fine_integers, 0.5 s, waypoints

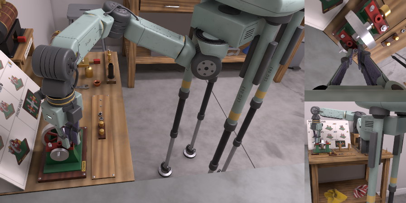R 776 -26 118, 0 0 -100, -96 -28 0, 13. Base. Camera 955 425 666, -56 -51 -65, -73 68 9
77629,-2625,11836,-25166,18790,-4,1273,0,0,0

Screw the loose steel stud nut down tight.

77386,-2732,11885,-29167,11612,-3,2770,-6,-14,-1
